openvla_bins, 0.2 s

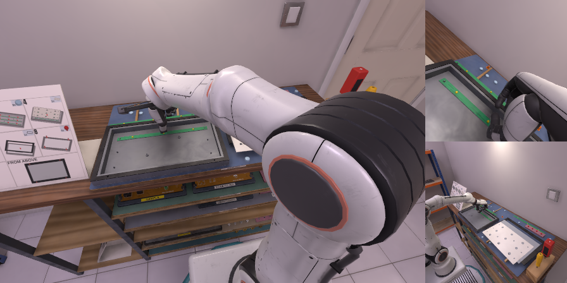R -202 -64 740, -5 63 78, -36 -74 57, 3, tips 24 49 154, 25 85 156, 9 61 104, -14 57 93, -30 55 84. Base. Head -11 46. Camera 538, 0 -70 -72

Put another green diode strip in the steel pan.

124 122 130 122 114 107 2 128 130 128 128 128 128 128 128 129 128 128 128 128 128 128 128 128 128 128 128
